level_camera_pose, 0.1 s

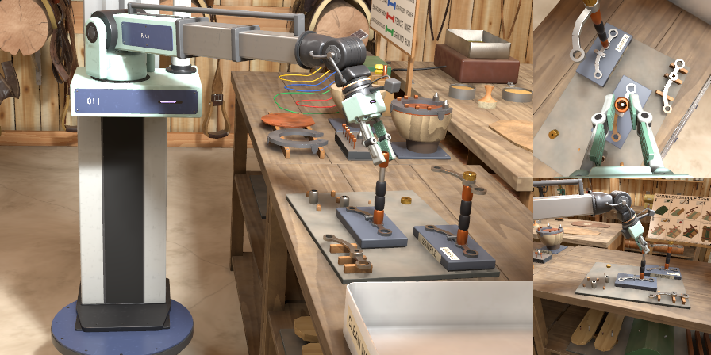R 262 524 1752, 38 84 -40, -72 0 -69, 20. Camera 713, 1 32 95, 100 -4 0
R566631688538584460428500431020

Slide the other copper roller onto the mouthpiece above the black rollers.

R566636688538584460428500431000
